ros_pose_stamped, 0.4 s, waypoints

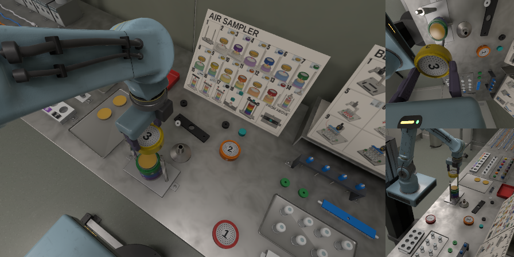R 458 72 266, 1 0 -100, 100 1 1, 62. Base. Camera 285 -125 664, 45 26 -86, 55 -83 4
pose: {position: {x: 0.4578, y: 0.0724, z: 0.2656}, orientation: {x: 0.705, y: 0.709, z: 0.001, w: 0.003}}
gripper: {position: 0.0622}
base: {forward: 0.0000, left: 0.0000, turn_left: 0.000}

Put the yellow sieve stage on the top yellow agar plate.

pose: {position: {x: 0.4501, y: 0.0953, z: 0.1801}, orientation: {x: 0.707, y: 0.707, z: 0.001, w: 0.002}}
gripper: {position: 0.0564}
base: {forward: 0.0000, left: 0.0006, turn_left: 0.000}
